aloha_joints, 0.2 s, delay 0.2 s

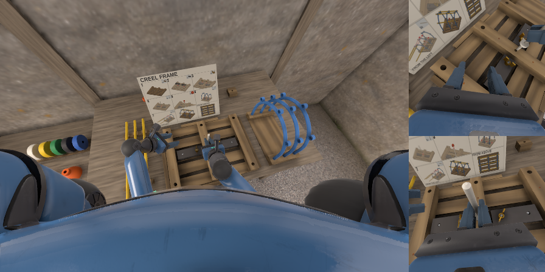R joints -46 -23 131 -29 -61 -145, 399 -18 118, 79 21 -57, 26 -97 0, 12. L joints 17 -18 130 40 -88 124, 412 165 104, 49 -52 -69, -73 -69 0, 52. Torso joints 628. Base. Head 0 63. Camera 93 0 774, 45 0 -89, 0 -100 0
[0.289, -0.314, 2.266, 0.699, -1.527, 2.167, 0.55, -0.811, -0.398, 2.283, -0.512, -1.059, -2.533, 0.13, 0.628, 0.000, 0.000, 0.000, 0.002, 1.099]

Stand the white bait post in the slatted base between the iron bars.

[0.288, -0.314, 2.266, 0.699, -1.527, 2.167, 0.55, -0.817, -0.395, 2.257, -0.526, -1.046, -2.519, 0.00, 0.628, 0.000, 0.000, 0.000, 0.000, 1.100]
